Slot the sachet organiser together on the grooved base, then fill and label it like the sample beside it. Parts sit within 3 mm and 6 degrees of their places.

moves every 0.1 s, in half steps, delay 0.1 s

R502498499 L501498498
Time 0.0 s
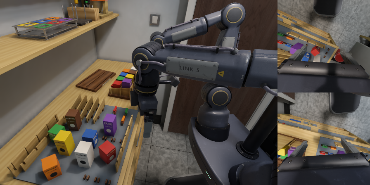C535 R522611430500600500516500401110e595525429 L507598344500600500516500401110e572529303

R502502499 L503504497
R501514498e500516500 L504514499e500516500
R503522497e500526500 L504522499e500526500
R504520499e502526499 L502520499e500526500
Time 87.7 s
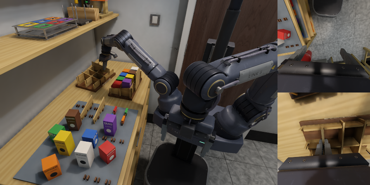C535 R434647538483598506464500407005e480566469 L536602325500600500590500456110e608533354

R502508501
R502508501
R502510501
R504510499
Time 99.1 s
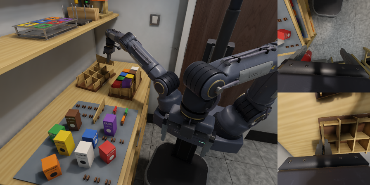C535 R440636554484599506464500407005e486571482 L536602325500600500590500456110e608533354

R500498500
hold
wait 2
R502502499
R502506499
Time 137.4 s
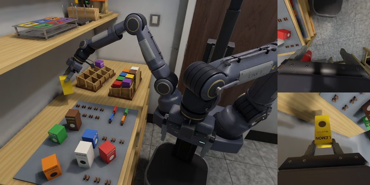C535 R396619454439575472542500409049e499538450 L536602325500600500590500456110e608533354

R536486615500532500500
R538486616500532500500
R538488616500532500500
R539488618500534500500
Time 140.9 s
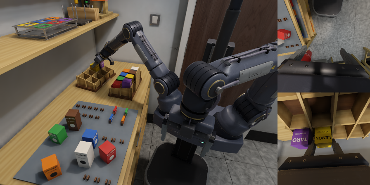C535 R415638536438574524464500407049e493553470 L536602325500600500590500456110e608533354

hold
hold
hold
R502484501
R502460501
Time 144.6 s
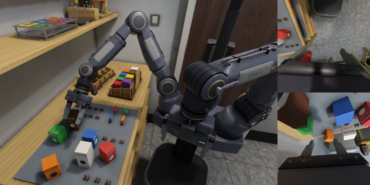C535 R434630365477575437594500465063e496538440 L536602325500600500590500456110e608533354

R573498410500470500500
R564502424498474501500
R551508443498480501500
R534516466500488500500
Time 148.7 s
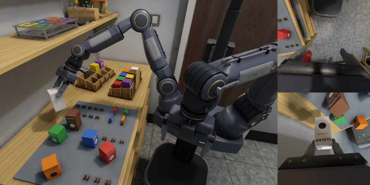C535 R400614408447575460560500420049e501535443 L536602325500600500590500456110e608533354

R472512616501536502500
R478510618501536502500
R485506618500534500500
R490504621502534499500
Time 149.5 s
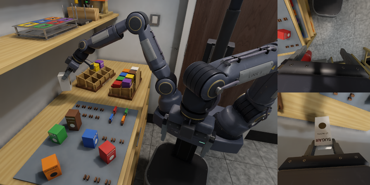C535 R393617458434575491513500401049e499537446 L536602325500600500590500456110e608533354

R519496623501536502500
R525496622500536500500
R528494619500536500500
R532494618500534500500
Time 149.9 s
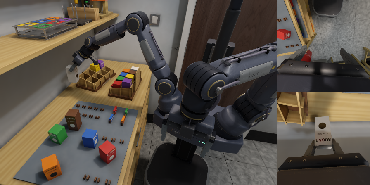C535 R396617483434575508487500401049e498538448 L536602325500600500590500456110e608533354

R532496603500530500500
R531500589502526499500
R525510560502518499500
R515518533500510500500
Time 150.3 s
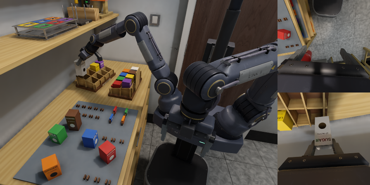C535 R402617503437575522467500405049e497540449 L536602325500600500590500456110e608533354

R508514512500506500500
hold
R502498499
hold
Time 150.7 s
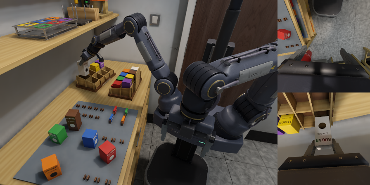C535 R403620506438575524464500407049e496540450 L536602325500600500590500456110e608533354

R502502501
R504520499
R503540497501500502500
R501556498
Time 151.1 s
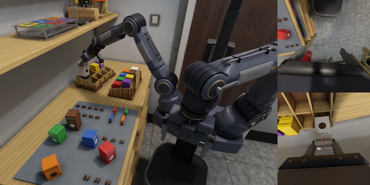C535 R403624505438575524464500407049e495541451 L536602325500600500590500456110e608533354

R502564499
R502558501
R502548501
R502532499
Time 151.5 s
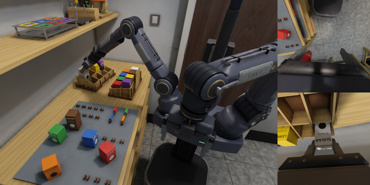C535 R403636505438574524464501407049e491546455 L536602325500600500590500456110e608533354

R502522499
R504510501
hold
hold
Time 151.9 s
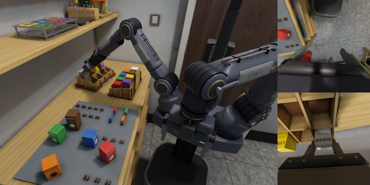C535 R403639505438574524464500407049e491547457 L536602325500600500590500456110e608533354

hold
R502500501500500500510
R502500501500500500507
hold
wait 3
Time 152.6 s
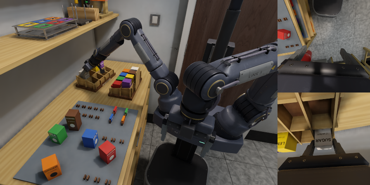C535 R403640505438574524464500407056e491547457 L536602325500600500590500456110e608533354

R502482499
R502458499
R502440493500502500500
R505440482500506500500
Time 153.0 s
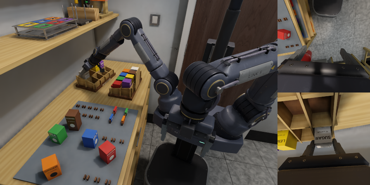C535 R403635505438574525464500407056e492544453 L536602325500600500590500456110e608533354

R509458464498512501507
R511480449500518500500e511478456
R510494439500520500500e505484449
R509498435500522500500e500488440
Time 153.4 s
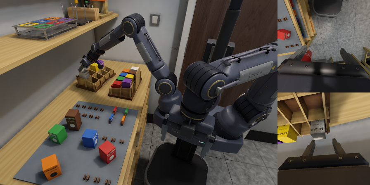C535 R404628497440574530455500411056e495539444 L536602325500600500590500456110e608533354

R511500435498522501500
R510500437500522500500
R511500435500522500500e493500423
R512498424500526500500e500502415
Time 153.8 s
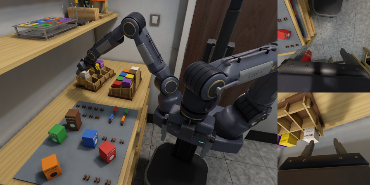C535 R406628484446575539442500418063e494538429 L536602325500600500590500456110e608533354

R514498415501530502500
R515500403501532502500
R517498394501534502500
R518498385498538501500
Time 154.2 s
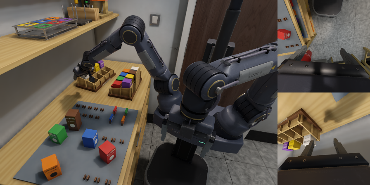C535 R409628462456574551424500435063e495542406 L536602325500600500590500456110e608533354

R520500385498540501500
R520502385500540500500
R520502385500538500500
R521502386500536500500
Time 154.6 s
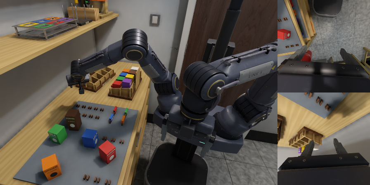C535 R413629441470574560410500455063e498551385 L536602325500600500590500456110e608533354

R521502386500538500500
R521502386500538500500
R522502382500538500500
R522502392499534498500
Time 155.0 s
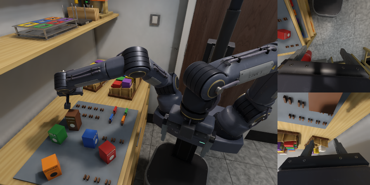C535 R417629417487574566402499481063e498562374 L536602325500600500590500456110e608533355

R520502405499532498500
R515508425498526501500
R509518456498516501500
R506518478500508500500
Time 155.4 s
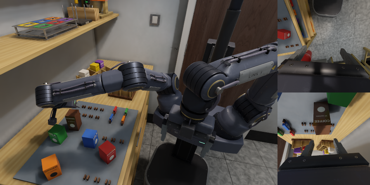C535 R420631398500574567400499502063e495570370 L536602325500600500590500456110e608533355

hold
hold
hold
R502498501
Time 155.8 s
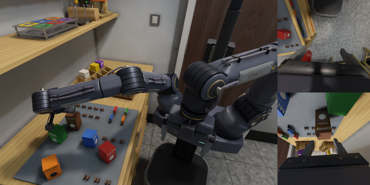C535 R420633396502574567400500504063e495572369 L536602325500600500590500456110e608533355

R502500501
R501516502
R501532502498502501500
R500536500
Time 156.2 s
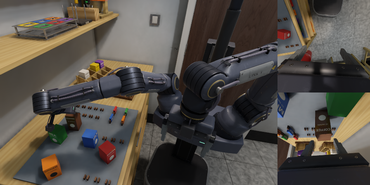C535 R420636396502574567400500504063e494573369 L536602325500600500590500456110e608533355

R502528499500500500500
R502514501
hold
hold
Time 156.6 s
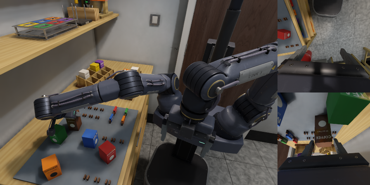C535 R420641397503574567400500504063e493575368 L536602325500600500590500456110e608533355

R502498501500500500496
hold
R502500499
hold
R504498501500500500496
hold
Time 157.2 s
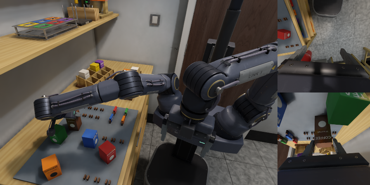C535 R420641396503574567400500504055e493575368 L536602325500600500590500456110e608533355

R502498501498500501496
hold
R502498501500500500496
hold
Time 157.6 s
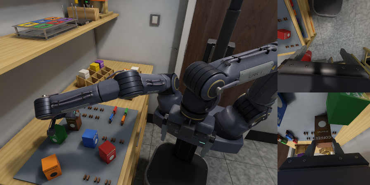C535 R420641396503575567400500504050e493575369 L536602325500600500590500456110e608533355

hold
R502498501500500500496
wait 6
R502472501
R501448504
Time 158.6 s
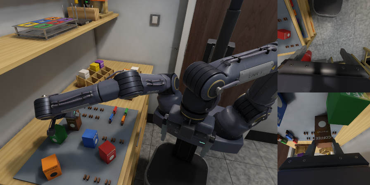C535 R420641396503574567400500504049e493575369 L536602325500600500590500456110e608533355

R493440521500494500500
R483448544500486500500
R473462574500478500500
R466470596501472502500
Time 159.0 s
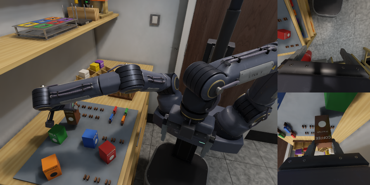C535 R417630402499574567400500497049e494567373 L536602325500600500590500456110e608533355

R469476608501470502500
R472476611501468502500
R478476610500468500500
R485474610500468500500
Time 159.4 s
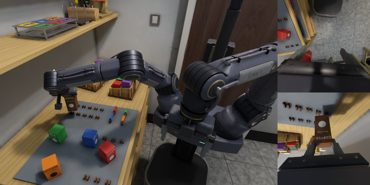C535 R410625424484574565403500476049e494557382 L536602325500600500590500456110e608533355

R491474612500470500500
R494476607501470502500
R497480594501474502500
R500480585500476500500
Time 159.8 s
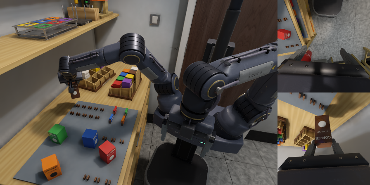C535 R407621447470574560411500455049e495547395 L536602325500600500590500456110e608533354

R503480580500478500500
R505482578500478500500
R505482578500478500500
R505482578500478500500
